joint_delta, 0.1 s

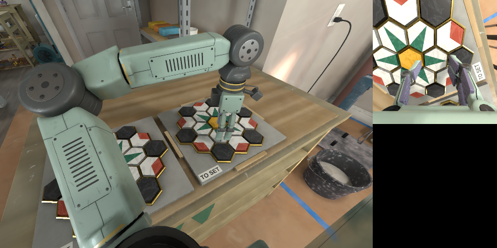R joints -16 114 70 114 60 96 14, 492 -294 74, 1 -1 -100, -88 47 -1, 62. Torso joints 591. Base. Head -26 43. Camera 230 -36 418, 65 -32 -69, -44 -90 0

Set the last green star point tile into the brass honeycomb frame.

R542504480445495542496540 B500500500 E501500
